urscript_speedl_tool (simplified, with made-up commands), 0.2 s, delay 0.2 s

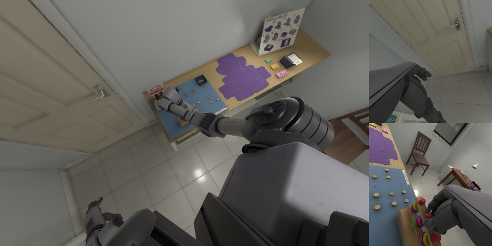R 20 876 374, 0 100 0, 92 0 -39, 10, tips 15 35 124, 22 60 125, 5 60 125, -12 43 56, -28 40 51. L -346 696 -182, 0 100 0, 86 0 -51, 96, tips 15 12 123, 26 -105 124, 5 -106 125, -16 -106 122, -40 -102 103. Base. Camera 1861, 0 95 32, 100 0 0

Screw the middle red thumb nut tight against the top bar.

right: speedl(in_tool([0.000, 0.000, 0.000, 0.00, 0.00, -0.40]), a=5)
right: rq_move(224)
right: set_thumb([-0.005, -0.038, 0.010])
right: set_index([0.000, 0.023, 0.007])
right: set_middle([0.000, 0.018, 0.008])
right: set_ring([0.000, 0.000, 0.000])
right: set_little([0.000, 0.000, 0.000])
left: speedl(in_tool([0.000, 0.000, 0.000, 0.00, 0.00, 0.00]), a=5)
left: rq_move(0)
left: set_thumb([0.000, 0.000, 0.000])
left: set_index([0.000, 0.000, 0.000])
left: set_middle([0.000, 0.000, 0.000])
left: set_ring([0.000, 0.000, 0.000])
left: set_little([0.000, 0.000, 0.000])
set_base([0.000, 0.000, 0.00])
